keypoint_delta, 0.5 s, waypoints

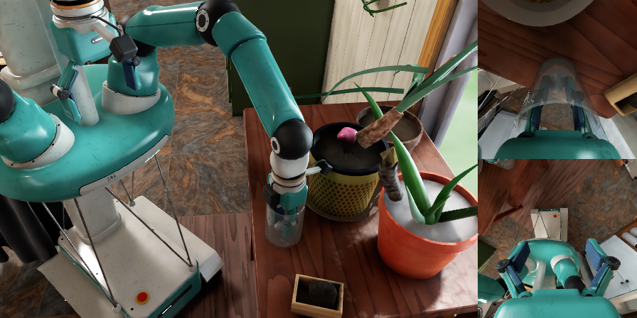R -210 337 508, 0 100 0, -66 0 -75, 96. L 86 671 537, 0 100 0, 48 0 -88, 28. Camera 711, -1 67 74, 100 2 0

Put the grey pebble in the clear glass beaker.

R500500500 L501500500506499487492499514
